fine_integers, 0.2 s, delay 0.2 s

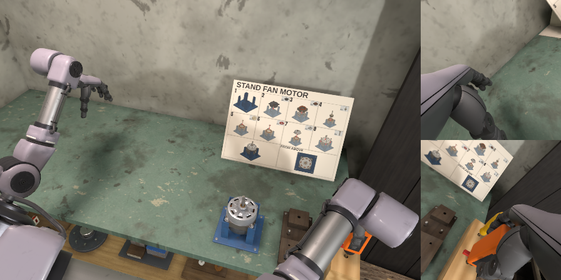R 524 -678 175, 3 -6 -100, 100 1 3, 53, tips 15 13 124, 23 80 125, 5 81 125, -14 81 122, -35 81 110. L 597 177 235, 0 0 -100, -100 0 0, 96, tips 15 12 123, 26 -105 124, 5 -106 125, -16 -106 122, -40 -102 103. Base. Camera -10 -533 810, 69 32 -64, 44 -90 2
52388,-67824,17497,21692,21861,-251,5271,1498,1276,12399,2350,8007,12507,500,8087,12517,-1382,8097,12171,-3509,8054,10955,59697,17728,23544,22213,-22215,-3,9600,1501,1197,12309,2592,-10542,12444,500,-10619,12530,-1612,-10638,12166,-3972,-10203,10318,0,0,0

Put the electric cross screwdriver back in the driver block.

52393,-67189,23904,21694,21857,-240,5303,1488,1289,12400,2387,8064,12486,500,8067,12513,-1372,8165,12195,-3463,8082,10952,59704,17709,23552,22213,-22215,1,9600,1500,1196,12309,2592,-10541,12444,500,-10618,12530,-1612,-10638,12166,-3972,-10202,10318,18,4,-1
